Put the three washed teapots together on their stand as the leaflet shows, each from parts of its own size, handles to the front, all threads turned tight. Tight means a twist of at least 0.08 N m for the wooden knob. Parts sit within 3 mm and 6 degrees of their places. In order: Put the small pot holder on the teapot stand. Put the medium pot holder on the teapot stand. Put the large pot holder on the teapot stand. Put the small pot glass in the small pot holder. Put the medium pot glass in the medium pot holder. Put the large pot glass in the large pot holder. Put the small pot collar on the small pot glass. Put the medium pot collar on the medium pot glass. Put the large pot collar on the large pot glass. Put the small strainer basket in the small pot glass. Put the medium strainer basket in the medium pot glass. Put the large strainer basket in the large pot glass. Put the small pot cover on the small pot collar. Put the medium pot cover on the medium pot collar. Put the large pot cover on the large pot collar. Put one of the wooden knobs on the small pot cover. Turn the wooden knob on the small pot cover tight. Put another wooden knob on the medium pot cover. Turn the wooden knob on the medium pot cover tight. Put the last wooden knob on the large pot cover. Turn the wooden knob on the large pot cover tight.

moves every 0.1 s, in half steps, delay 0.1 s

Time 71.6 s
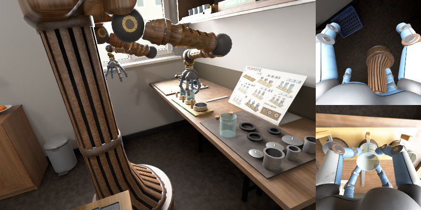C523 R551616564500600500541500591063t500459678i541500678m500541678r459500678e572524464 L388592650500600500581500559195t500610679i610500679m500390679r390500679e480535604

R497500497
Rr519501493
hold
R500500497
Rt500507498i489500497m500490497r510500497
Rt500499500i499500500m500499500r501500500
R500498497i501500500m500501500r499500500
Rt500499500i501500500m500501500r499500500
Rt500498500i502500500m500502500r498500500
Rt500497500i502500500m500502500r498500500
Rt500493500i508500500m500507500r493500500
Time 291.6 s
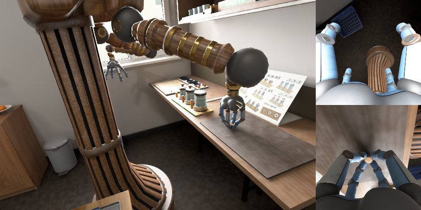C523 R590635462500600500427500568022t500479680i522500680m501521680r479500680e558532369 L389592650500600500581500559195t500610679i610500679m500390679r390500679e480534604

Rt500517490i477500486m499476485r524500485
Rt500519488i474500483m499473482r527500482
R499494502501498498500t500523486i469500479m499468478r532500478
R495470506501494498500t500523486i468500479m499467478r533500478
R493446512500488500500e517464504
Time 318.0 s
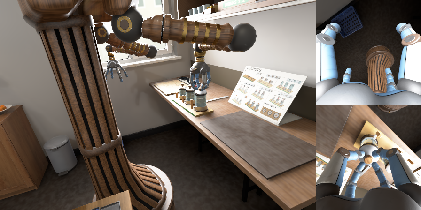C523 R563598532500600500475500597037t500472679i528500678m500528679r472500678e580516429 L388592650500600500581500559195t500610679i610500679m500390679r390500679e480534604

R498498496500406500500
R500498497500406500500e505474507
R500498497500408500500
R500500497500408500500
R500498497500406500500e502482507
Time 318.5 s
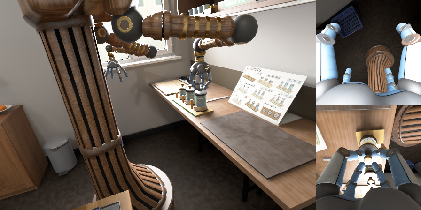C523 R563598532500600500408500540037t500472679i528500678m500528679r472500678e581508431 L388592650500600500581500559195t500610679i610500679m500390679r390500679e480534604

R500498497500406500500
R500498497500408500500e502482507
R498498496500408500500
R497498497500406500500e502484504
R498500499502406501500
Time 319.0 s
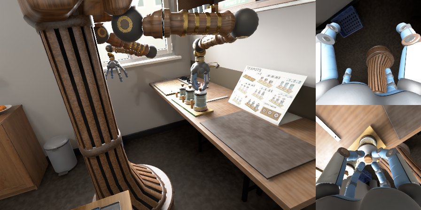C523 R563598531500600500412500452037t500472679i528500678m500528679r472500678e582503432 L388592650500600500581500559195t500610679i610500679m500390679r390500679e480534604

R500498497500408500500e501486508
R500498497500412500500t500504500i496500500m500496500r504500500
R498498499502424501500t500510500i491500500m500491500r509500500e501490506
R500500497500446500500t500507500i494500500m500493500r506500500
R501500496500474500500t500507496i488500494m500488494r512500494
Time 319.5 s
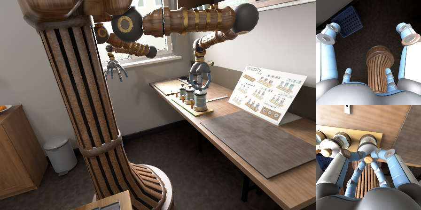C523 R563598532500600500474500403025t500478679i523500679m500523679r477500679e582499433 L388592650500600500581500559195t500610679i610500679m500390679r390500679e480534604

R498504496t500514491i478500487m500478487r522500487
R498506496t500522486i469500479m501468479r531500479
R500508497t500521487m500470480
R500512497500500500500m500471481r529500481
R500514497t500520488i471501481
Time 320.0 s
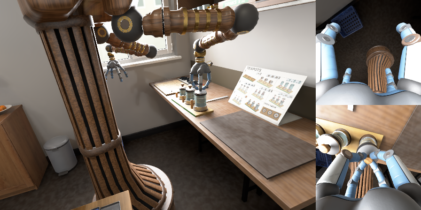C523 R563599532500600500481500402020t500480677i520499677m500520677r481500677e582499433 L388592650500600500581500559195t500610679i610500679m500390679r390500679e480534604

hold
hold
R498514496500528500500
R498514496500556500500e499516502
R498514496500576500500e499516502
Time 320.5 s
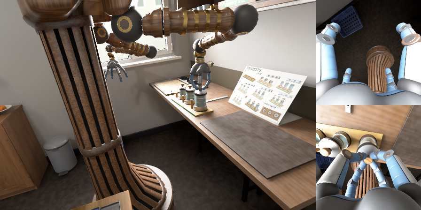C523 R563599532500600500467500406020t500481677i520499677m500520677r481500677e582500433 L388592650500600500581500559195t500610679i610500679m500390679r390500679e480534604

R498514496500590500500e498524496
R498514496500594500500e497532497
R500514497500594500500e497528500
R500514497500596500500e497526500
R498514496500596500500e496530502
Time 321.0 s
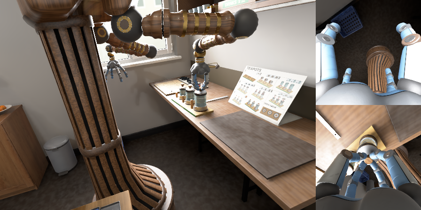C523 R563599532500600500407501463020t500481677i520499677m500520677r481500677e582504432 L388592650500600500581500559195t500610679i610500679m500390679r390500679e480534604

R498514496500594500500e496532499
R498514496500594500500e496532499
R498514496499596502500e495532496
R498514496499596502500e494534498
R500514497500596500500e494534498
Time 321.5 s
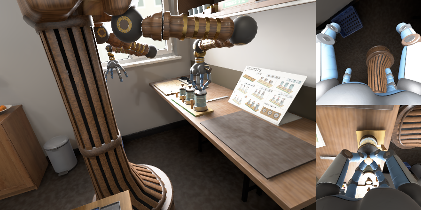C523 R563599532500600500414500550020t500481677i520499677m500520677r481500677e581510431 L388592650500600500581500559195t500610679i610500679m500390679r390500679e480534604

R498514496500596500500e494532498
R498514496500594500500
R500514497500594500500
R498514496500596500500e491538498
R498514496500596500500e490536502
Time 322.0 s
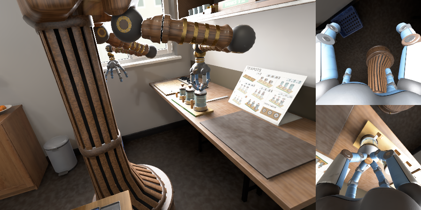C523 R563599532500600500487500599019t500481677i520499677m500520677r481500677e580517429 L388592650500600500581500559195t500610679i610500679m500390679r390500679e480534604

R498514499500596500500e489540501
R498514496500596500500e489540501
R498514496500596500500e487540500
R498514499500592500500e487538503
R498514499500580500500
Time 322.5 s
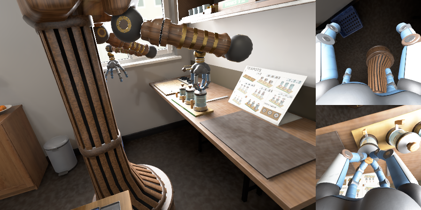C523 R563599532500600500570500571019t500480677i521497677m503520677r482502676e577526428 L388592650500600500581500559195t500610679i610500679m500390679r390500679e480534604

R500512497500560500500
R501508496500532500500
R500504497
R500502497
R500498497
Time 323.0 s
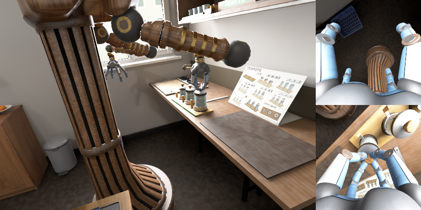C523 R563599532500600500590500543019t500480677i521497677m503520677r482502676e576531428 L388592650500600500581500559195t500610679i610500679m500390679r390500679e480534604

hold
hold
R497498495
R495496493
R501496496i469502480m498471480r528499481
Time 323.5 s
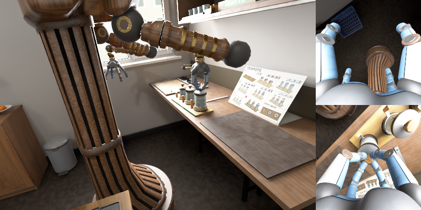C523 R563598531500600500591500542019t500480677i521498677m503520677r482502676e576531428 L388592650500600500581500559195t500610679i610500679m500390679r390500679e480534604

R506498499
hold
R497498497t500515491i476501486m498477486r522499487
Rt500505497i491500496m499492496r508500496
Rt500499500i501500500m500501500r499500500
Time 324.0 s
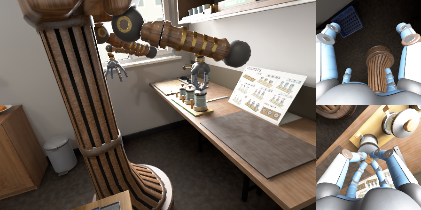C523 R563598531500600500591500542020t500480677i521497677m503520677r482502677e576531428 L389592650500600500581500559195t500610679i610500679m500390679r390500679e480534604

Rt500499500m500501500
Rt500499499i501500499m500501499r499500499
Rt500498499i501500499m500502499r498500499
Rt500494500i505501500m499506500r494500500
Rt500493501i507502501m498507501r492499501
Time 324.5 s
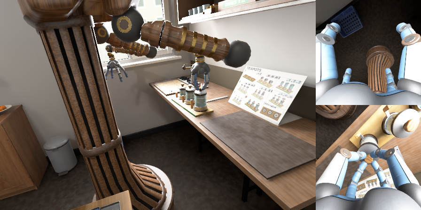C523 R563598531500600500591500542026t500477677i524497677m503523677r478502676e576531428 L388592650500600500581500559195t500610679i610500679m500390679r390500679e480534604

Rt500495502m498506502r493499502
Rt500497501r495499502
Rm499502501
hold
Ri500501500
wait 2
R495472496t500494500i506500500m500507500r493500500e506482505
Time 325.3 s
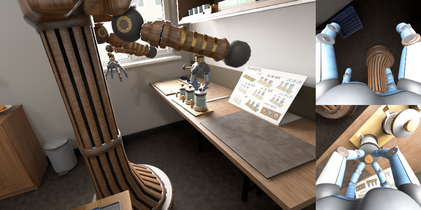C523 R563598531500600500591500542041t500470678i530500678m500530679r470500679e576531428 L388592650500600500581500559195t500610679i610500679m500390679r390500679e480534604

R488444493500498500500t500488500i512500500m500512500r488500500
R467442486500486500500t500484500i516500500m500516500r484500500
R447454477500472500500t500487500i514500500m500514500r486500500
R441468474500466500500
R442478476499466502500e506484499
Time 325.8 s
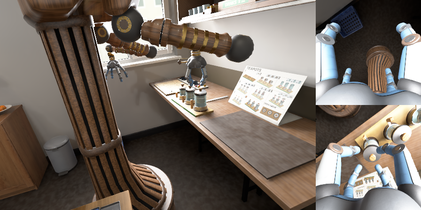C523 R555586528500600500584499555075t500452678i547500678m500547679r453500679e577526427 L388592650500600500581500559195t500610679i610500679m500390679r390500679e480534604

R444484477499466502500
R445488478500466500500
R445490478500468500500
R444490477499468502500
R439488476499466502500e502490510
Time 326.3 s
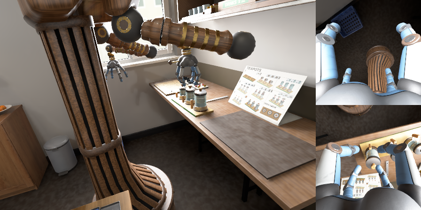C523 R539582522501600501562499579079t500451678i549500678m500550679r450500679e578523426 L388592650500600500581500559195t500610679i610500679m500390679r390500679e480534604

R438488475499468502500e503486513
R444490477499476502500
R456492481499484502500
R472494487
R484496492
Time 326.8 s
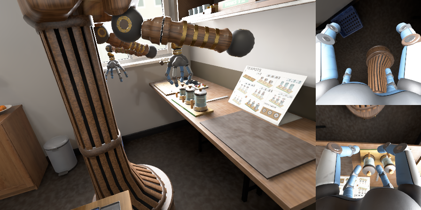C523 R525580517500600500541500591079t500451678i549500678m500550679r450500679e579521429 L388592650500600500581500559195t500610679i610500679m500390679r390500679e480534604

R492498494
hold
hold
hold
hold
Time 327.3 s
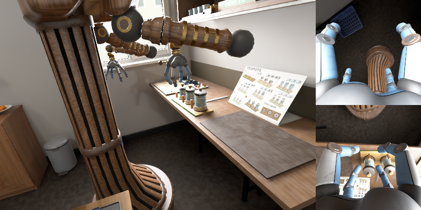C523 R524580516500600500542500591079t500451678i549500678m500550679r450500679e579521429 L388592650500600500581500559195t500610679i610500679m500390679r390500679e480534604

hold
hold
hold
hold
